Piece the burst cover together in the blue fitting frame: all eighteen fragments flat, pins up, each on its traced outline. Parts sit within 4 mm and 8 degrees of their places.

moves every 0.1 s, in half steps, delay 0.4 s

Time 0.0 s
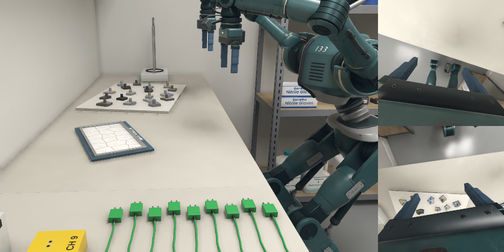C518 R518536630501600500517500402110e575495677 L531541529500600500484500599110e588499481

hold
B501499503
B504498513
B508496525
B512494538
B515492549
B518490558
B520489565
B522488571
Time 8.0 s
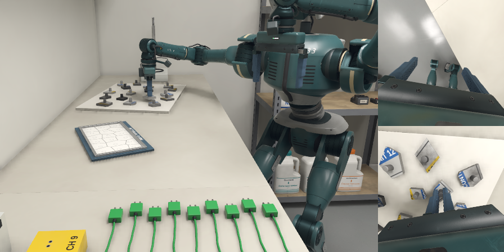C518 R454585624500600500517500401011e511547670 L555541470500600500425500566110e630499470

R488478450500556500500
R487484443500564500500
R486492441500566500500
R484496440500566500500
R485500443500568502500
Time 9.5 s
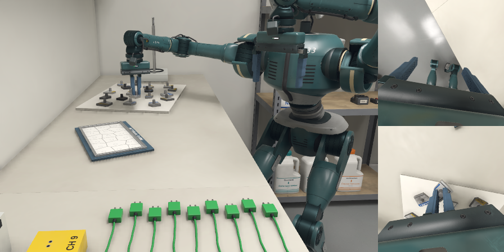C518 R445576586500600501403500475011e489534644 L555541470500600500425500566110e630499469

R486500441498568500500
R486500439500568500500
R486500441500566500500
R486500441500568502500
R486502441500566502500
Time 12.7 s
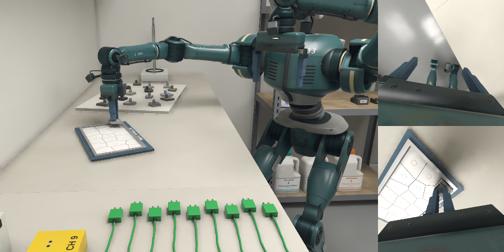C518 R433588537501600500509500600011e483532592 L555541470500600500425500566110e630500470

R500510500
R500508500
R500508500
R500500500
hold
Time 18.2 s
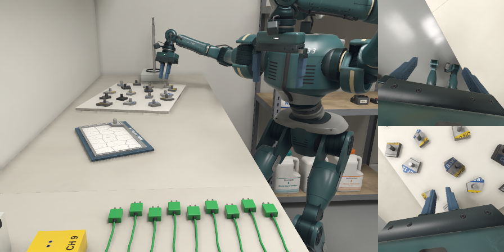C518 R466577684482593467412500548024e545550685 L556541470500600500425500566110e630499470

R505506522
hold
R501500502500500500500
R500500500
hold
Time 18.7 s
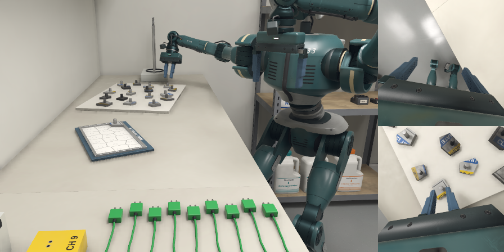C518 R470579701485591462406499535024e541545685 L555541470500600500425500566110e630499470

R499502498
R498514493
R497526489500498498500
R495532486
R495530486
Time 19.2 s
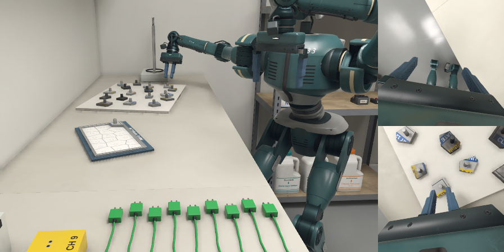C518 R470579702485591462406499535024e541544684 L555541470500600500425500566110e630499470

R496524491
R498516493
hold
hold
hold
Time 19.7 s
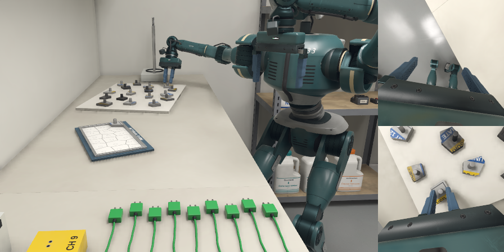C518 R469586699487592462406500534024e542547684 L555541470500600500425500566110e630499470

R500500500500500500476
hold
hold
hold
hold
hold
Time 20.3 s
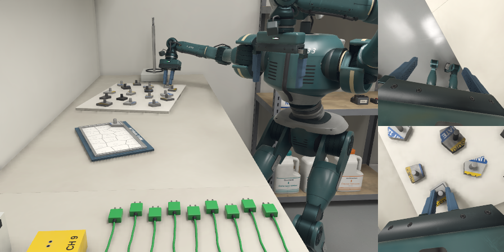C518 R469588698486592462406500534018e542548684 L555541470500600500425500566110e630499470

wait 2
R500488500
R500476500
R500466500
R499464498
R494470482500504500500
R489478462500508500500e506506501
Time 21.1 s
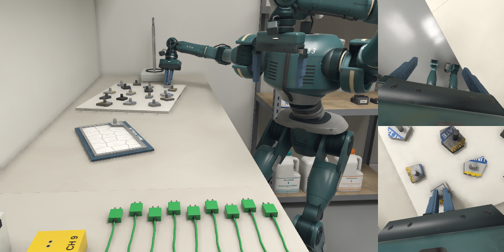C518 R469587698486592462406500534011e542548684 L555541470500600500425500566110e630499470

R478482439500512500500
R470486414500516500500
R463492392500520500500
R460496379498522501500e492512498
R457498374498524501500e483510496
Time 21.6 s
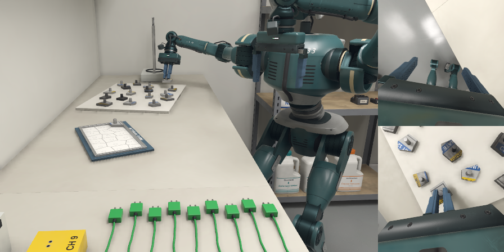C518 R468579694485592463407500537011e543546685 L555541470500600500425500566110e630499470

R457498374498524500500e473504493
R458498372500524500500e457496489
R457500374500524500500e448490485
R458500372498524500500e437484480
R459500374498524500500e430480474
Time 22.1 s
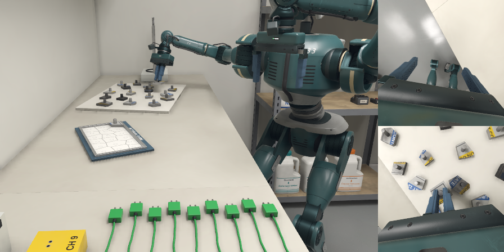C518 R459577669479592466414500551011e542548684 L555541469500600500425500566110e630500470

R457498374500524502500e420484464
R457496374500524502500e415486454
R457498374500526500500
R459500374500526500500
R459500374500524500500
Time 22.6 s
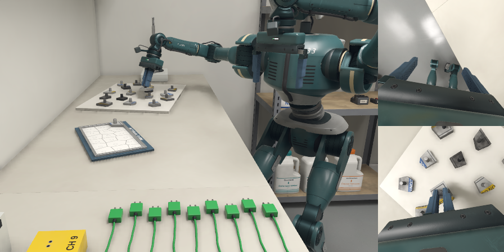C518 R447577630472592472429500571011e527545680 L555541469500600500425500566110e630500470

R459500374500524502500
R459500374500524502500
R459498376498524500500
R459498374500524500500
R459498376500524502500e449488372
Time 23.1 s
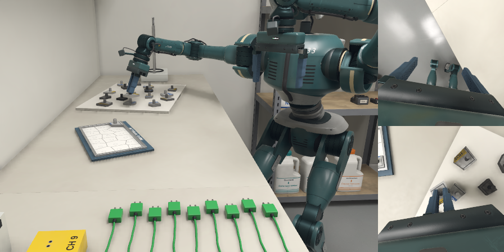C518 R435577596466592479447500585011e502540663 L555541470500600500425500566110e630499469

R459498374500526502500e461486365
R459496376500524502500e476486358
R462506386500522500500
R465512401500520502500
R472516421500516502500
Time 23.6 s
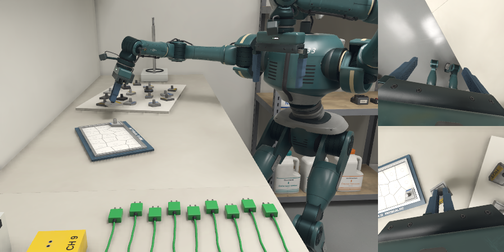C518 R425577565463592486465500594011e484538631 L555541470500600500425500566110e630499470

R480518441500512502500
R486514466
R492510482500504500500
R496516493
R497522497
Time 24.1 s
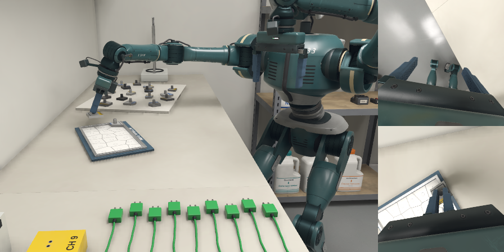C518 R415580532461592495487500599011e482536594 L555541470500600500425500566110e630499470

R498516501
hold
hold
hold
R500502500
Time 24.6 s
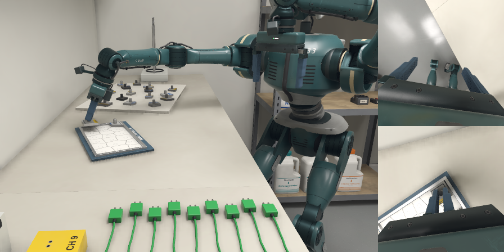C518 R413585527461592496491500600011e484538584 L555541469500600500425500566110e630499470

R500506502
R500510502
R500510500
R498510500
R496510499
R496510499
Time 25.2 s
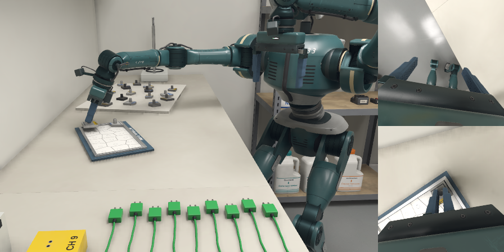C518 R413586527461592496491500600011e484539585 L555541470500600500425500566110e630499470

R500508500
R500504500
hold
hold
R500500500500500500513
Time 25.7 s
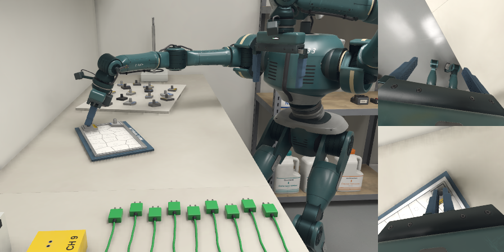C518 R412589527461592496491500600011e485540584 L555541470500600500425500566110e630499470

hold
hold
hold
hold
hold
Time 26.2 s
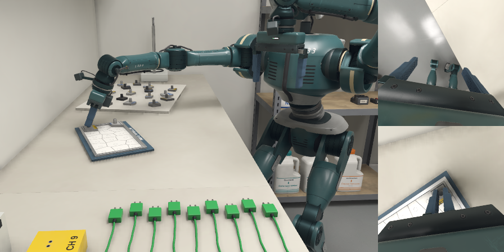C518 R412590527461592497491500600016e485540584 L555541470500600500425500566110e630499470

R500492500
R500480500
R500472500
R501470502
R500468516500502502500
R501470539500504502500
R498472567500508502500
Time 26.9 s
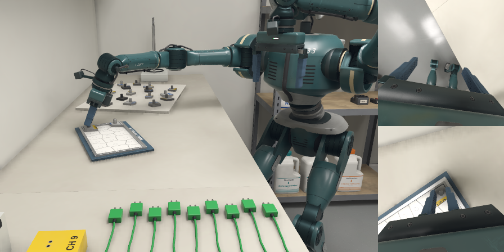C518 R412588527461592496491500600024e485539584 L555541470500600500425500566110e630499470

R498474590501510504500
R499486613501512504500
R497496627499512504500
R498500631499514506500
R498500631500514506500
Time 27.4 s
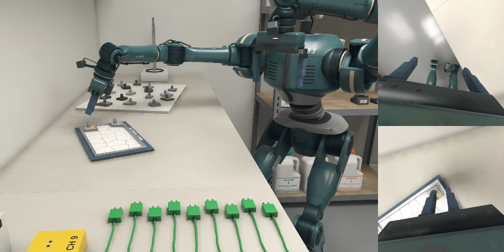C518 R412579535459591497494500600024e482536594 L555541470500600500425500566110e630499470

R498502631501514504500
R498502631501514504500
R500500634501514504500
R500500634501514504500
R498500631503514505500
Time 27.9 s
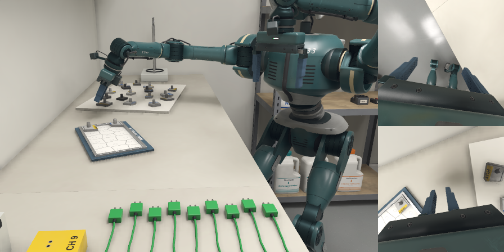C518 R411577569454589503506500600024e483537626 L555541470500600500425500566110e630499470

R498500631502514507500
R498500631500514506500
R498500633501514504500
R500500634503514505500e545508552
R500500634503514505500e545512544 Le500504500
